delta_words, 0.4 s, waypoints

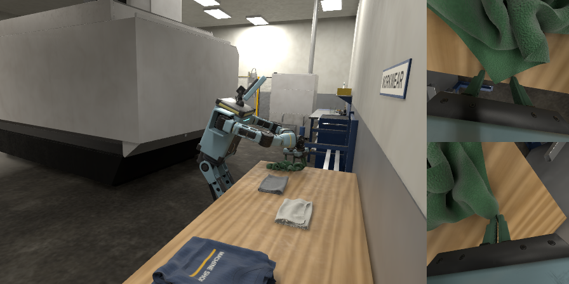R 728 591 2045, 34 94 2, 86 -32 41, 5. L 661 633 2223, 1 100 0, -89 1 46, 55. Base. Camera 1449, 0 20 98, 100 -2 0

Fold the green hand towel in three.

R right 0 open 2 L down 5 tipaway 0
